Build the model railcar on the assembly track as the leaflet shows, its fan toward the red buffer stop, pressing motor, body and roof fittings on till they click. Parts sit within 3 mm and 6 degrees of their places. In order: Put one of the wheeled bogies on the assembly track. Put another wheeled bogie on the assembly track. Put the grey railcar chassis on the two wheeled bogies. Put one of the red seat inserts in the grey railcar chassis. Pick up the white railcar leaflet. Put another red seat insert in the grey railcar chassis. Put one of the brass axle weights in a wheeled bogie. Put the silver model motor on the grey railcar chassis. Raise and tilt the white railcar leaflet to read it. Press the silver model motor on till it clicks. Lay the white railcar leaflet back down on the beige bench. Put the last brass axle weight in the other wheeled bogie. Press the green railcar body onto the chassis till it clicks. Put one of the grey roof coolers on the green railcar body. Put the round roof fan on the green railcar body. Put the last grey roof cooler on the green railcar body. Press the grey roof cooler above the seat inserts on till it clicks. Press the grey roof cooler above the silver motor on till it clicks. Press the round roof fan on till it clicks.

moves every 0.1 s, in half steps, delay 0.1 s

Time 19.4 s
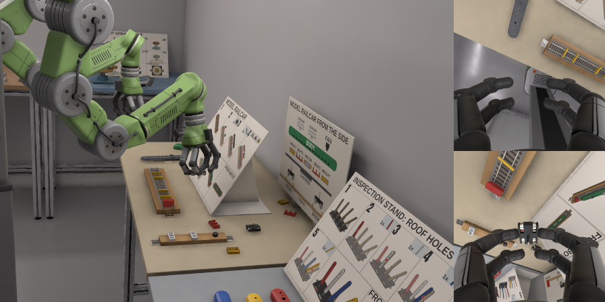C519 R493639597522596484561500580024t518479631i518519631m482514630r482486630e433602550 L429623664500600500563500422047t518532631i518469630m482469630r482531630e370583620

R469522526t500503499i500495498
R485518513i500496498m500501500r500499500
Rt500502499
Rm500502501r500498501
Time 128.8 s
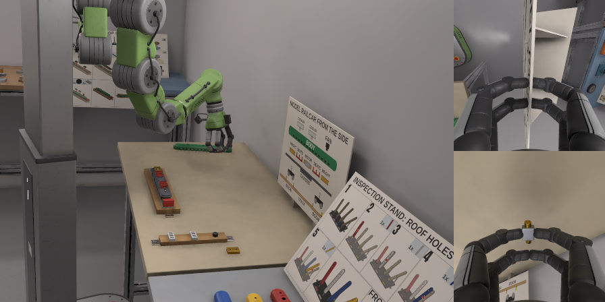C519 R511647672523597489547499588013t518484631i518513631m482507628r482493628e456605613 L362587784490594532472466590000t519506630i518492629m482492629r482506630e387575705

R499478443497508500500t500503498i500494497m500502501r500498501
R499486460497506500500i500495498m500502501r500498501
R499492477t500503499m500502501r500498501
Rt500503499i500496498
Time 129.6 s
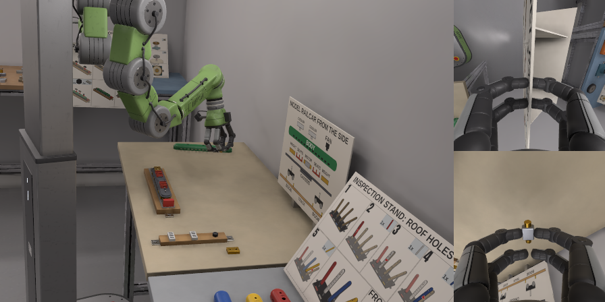C519 R510643661523596486552500585014t518484632i518514632m482510630r482490630e454605609 L362587784490594532472466590000t519506630i518492629m482492629r482506630e387575706

Rr500499500 B490508480
Lt500483486i500527475m500526476r500473475 B482515464
B476522450
B470526440
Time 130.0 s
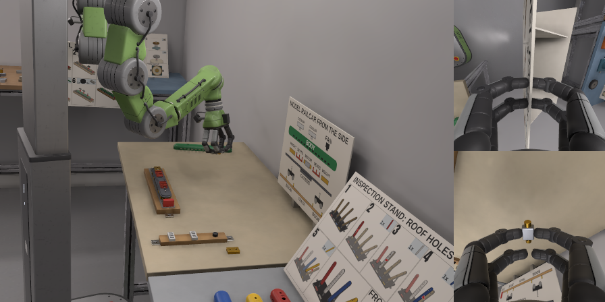C519 R507644654521597485558500581014t518484632i518514632m482511630r482489630e443605605 L368587788492594533479466592000t519506630i518492629m482492629r482506630e386575708

Rt500504498i500495497m500499499r500501499 B466530432
Ri500494497 B464532426
B464533424
Rm500499500r500501500 B465533425
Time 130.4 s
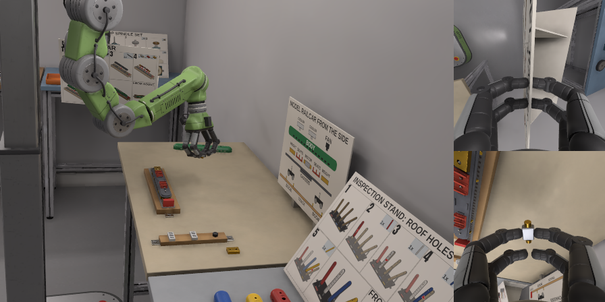C519 R490643637518596481573500568014t518484632i518514631m482510629r482490629e419605602 L381587796499594534497466594000t519506630i518492629m482492629r482506630e384575715

B467530431
Rm500499500r500501500 B470527438
B475522449
B482516463
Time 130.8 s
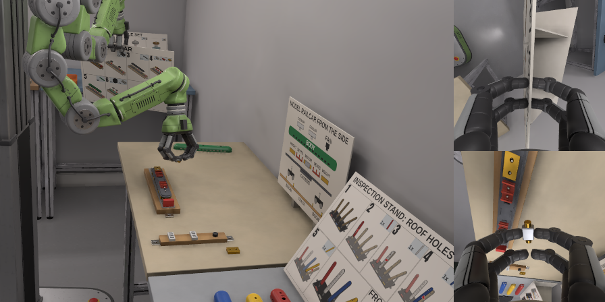C519 R473643625514596478585500553014t518484632i518514631m482509629r482491629e398605604 L397587802506594533516466593000t519506630i518492629m482492629r482506630e384575721

L502496494 B489509477
hold
Rm500501500r500499500
Rt500503498i500495497
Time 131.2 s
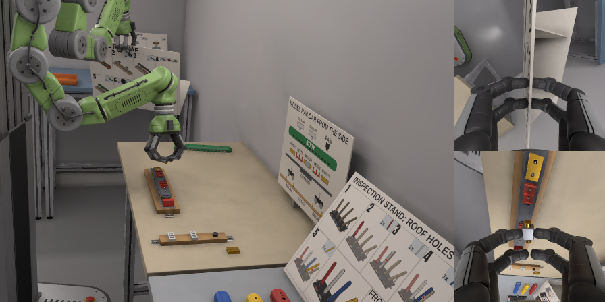C519 R467643622513596477588500548014t518484632i518514631m482509629r482491629e393605604 L401587803508594533521466592000t519506630i518492629m482492629r482506630e384575722

Ri500495498m500501501
hold
Rt500504498i500494497m500499500r500501500 Li500527476m500526477r500473474
hold
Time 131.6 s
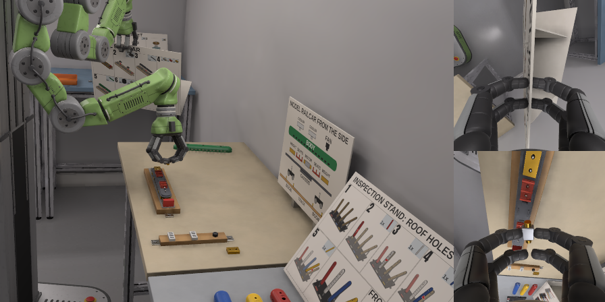C519 R468643622513596477588500548014t518484631i518514632m482510630r482490629e393605604 L402587802508594533521466592000t519506630i518492629m482492629r482506630e384575722

hold
hold
R494512492500510500500
R486524488502520500500i500495498m500501500r500499500
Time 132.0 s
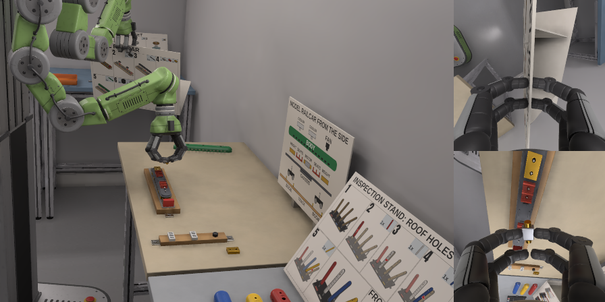C519 R468643622513596477588500547014t518484631i518513631m482509629r482491629e393605604 L402587803508594533521466592000t519506630i518492629m482492629r482506630e384575722

R480534487502528500500t500503498
R480536487502530500500t500503499i500496498r500499501
R488532491500522500500i500495498
R495526495500512500500t500504498i500494497m500499500r500501500
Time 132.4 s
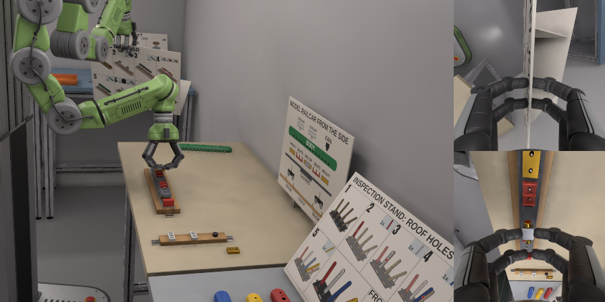C519 R465651619507597476596500529014t518484632i518514631m482510630r482490630e391607603 L402587803508594533521466592000t519506630i518492629m482492629r482506630e384575722

R499516498
hold
Ri500495498m500501500r500499500 L497496497
Rt500503499
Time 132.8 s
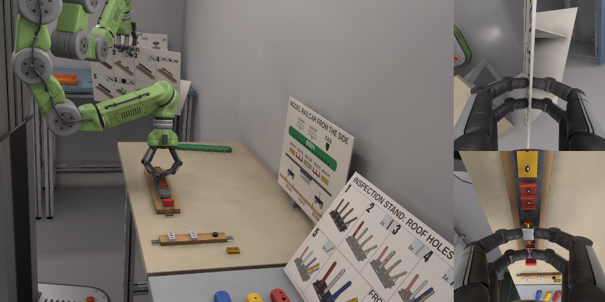C519 R465654619506597475597500526014t518484631i518514631m482509629r482491630e391608603 L402587803508594533521466592000t519506630i518492629m482492629r482506630e384575722

Ri500496498
hold
Ri500495497 Lt499483485m501526478r501473473
Rm500499500r500501500
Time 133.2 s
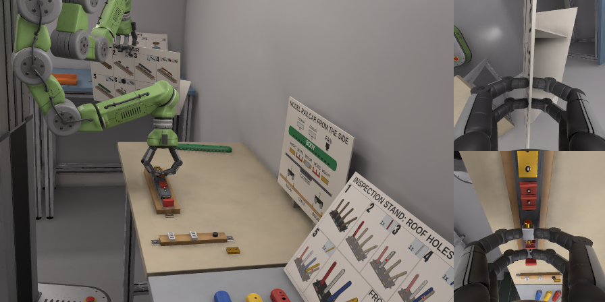C519 R464653619507597475596500526014t518484632i518514631m482510630r482490630e391608603 L402587803508594533521466592000t518506630i518492629m482492629r482506630e384575722

Rt500504498
Ri500494498
R497498497i500495498
R497498495
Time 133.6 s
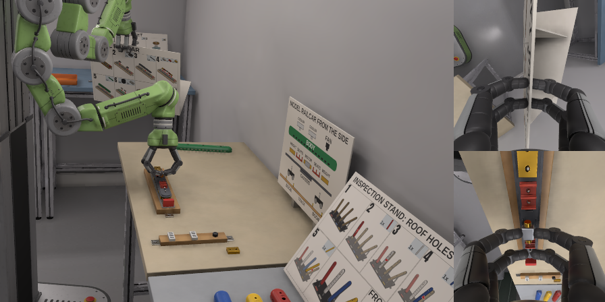C519 R464653619507597475596500526014t518484632i518514631m482509629r482491630e391608603 L402587803508594533521466592000t517506630i518492629m482492629r482506630e384575722

Rt500503498m500501500r500499500
R499500498i500496498
hold
hold
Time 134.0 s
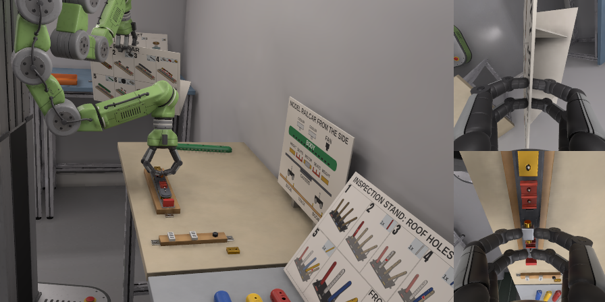C519 R464653619507597475596500526014t518484631i518514631m482510630r482490630e391608603 L402587803508594533521466592000t517506630i518492629m482492629r482506630e384575722

R500506502498500500500t500504498i500494497m500499499r500501499
R501514504496502501500
R501518504m500499500 Lt501482485i500527477r500473472
R500514502498500500500
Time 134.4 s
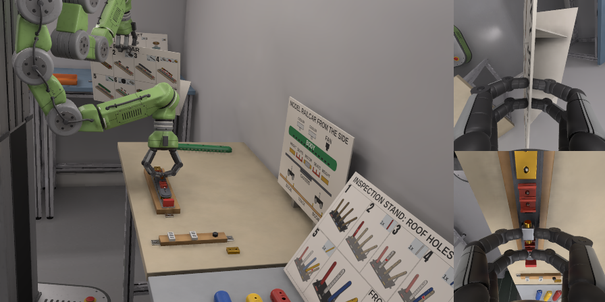C519 R465656620506596473597501525014t518484631i518514631m482509629r482491629e392608604 L402587803508594533521466592000t517506630i518492629m482492629r482506630e384575722

R498512500498500500500
R499506498
R497502497
hold
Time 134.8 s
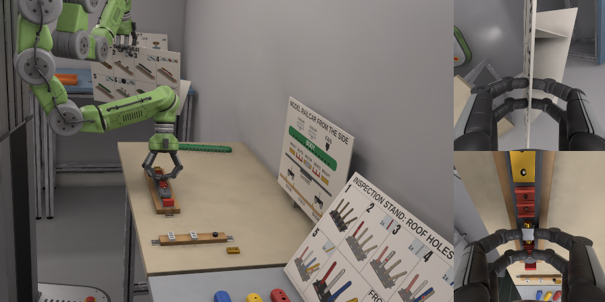C519 R465657620506596472597501525014t518484631i518513631m482509629r482491629e392608604 L402587803508594533521466592000t518506630i518492629m482492629r482506630e384575722

Rm500499500r500501500
Rt500504498i500493497m500499499
Rt500505498i500492497m500498499r500502499
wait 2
Rt500502499i500496498
Rt500499500i500499500m500501500r500499500
Ri500501500m500502500r500498500
Rt500498500i500502500m500503500r500497500
Rt500498500i500503500m500503500r500497500
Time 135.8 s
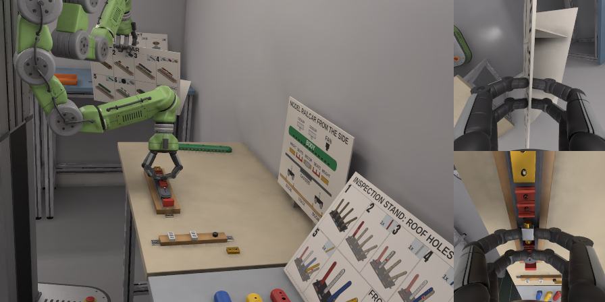C519 R465657620506596472597501525016t518483631i518514631m482509628r482491628e392608604 L402587803508594533521466592000t518506630i518492629m482492629r482506630e384575722

Rt500497500i500503500m500503500r500497500
Rt500493500i500508500m500510501r500490501
Rt500495500i500509501m500510502r500490502
R499500498t500499500
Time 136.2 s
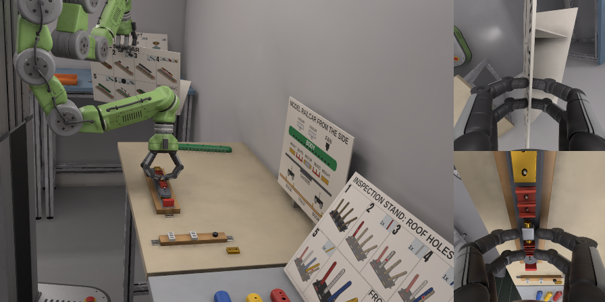C519 R465658620506596472597502525028t518477631i518521630m482517629r482482629e392608604 L402587803508594533521466592000t518506630i518492629m482492629r482506630e384575722

Ri500502500m500504501
Rt500502500i500499500 Li500527478m500526479r500473471
hold
R499496498
R499492498i500499500
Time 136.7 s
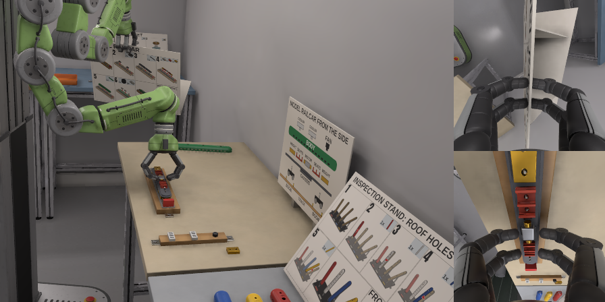C519 R465658620506596472597501525028t518478631i518522631m482521630r482479630e392608604 L402587803508594533521466592000t518506630i518492629m482491629r482506630e384575722

R499488498
R499484498
R499484498
R499484498
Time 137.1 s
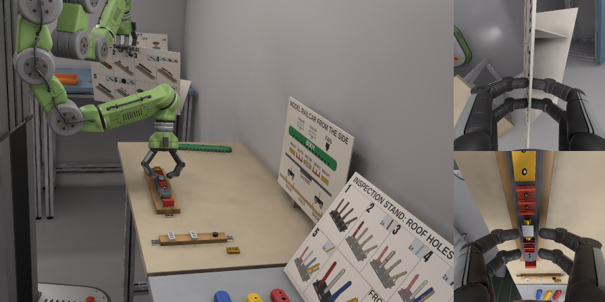C519 R465655620506596472597501525027t518479631i518522631m482521630r482479630e393608604 L402587803508594533521466592000t518506630i518492629m482491629r482506630e384575722

R497488497
hold
R499498498
hold
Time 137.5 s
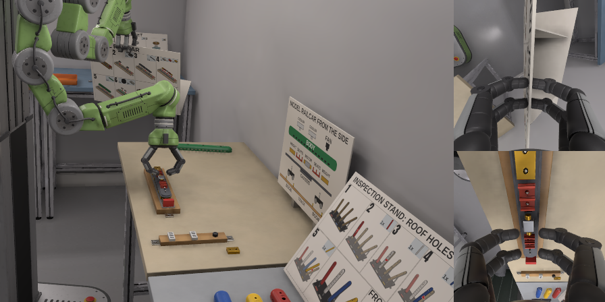C519 R465653620506596472597501525027t518479631i518522631m482521630r482479630e393607604 L402587803508594533521466592000t518506630i518492629m482491629r482506630e384575722

hold
Rt500505500i500495500m500495500r500504500
hold
Rt500504500i500495500m500495500r500504500
Rt500503500i500495500m500495500r500504500
Ri500495500m500495500r500504500
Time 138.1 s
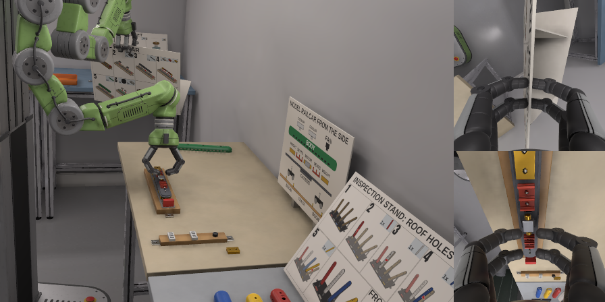C519 R465653620506596472597501525017t518484631i518516631m482516630r482483630e393607604 L402587803508594533521466592000t518506630i518492629m482491629r482506630e384575722

Rt500503500i500495500m500495500r500504500
Rt500503500i500495500m500495500r500504500
Rt500504500i500495500m500495500r500504500 Lt501482484m499526480r500472470
Rt500504500i500495500m500495500r500504500
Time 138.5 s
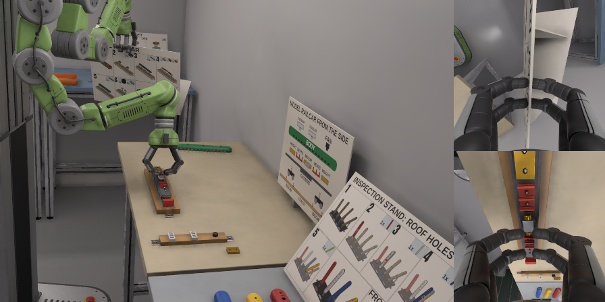C519 R465653620506596472597501525007t518487631i518510631m482510630r482488630e393607604 L402587803508594533521466592000t518506630i518492629m482491629r482506630e384575722

Rt500504500i500495500m500495500r500504501
Rt500504500i500496500m500496500r500504501
Rt500504500r500505500
R499500498502500500500i500499499m500499499r500502499
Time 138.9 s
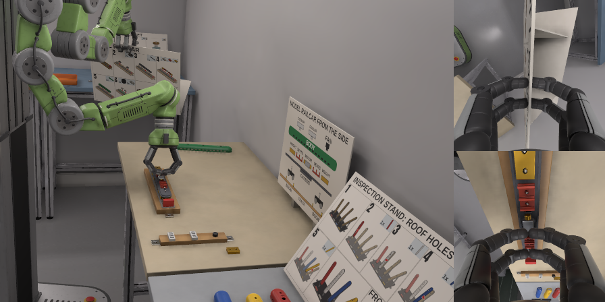C519 R465653620506596472597501525000t518492631i518506631m482506631r482492631e393607604 L402587803508594533521466592000t519506630i518492629m482491629r482506630e384575722

R499504498504498499500t500502498i500495497m500495497r500504497
R499508498507498498500t500502498r500504497
R497510497m500495498
R497512497r500504498
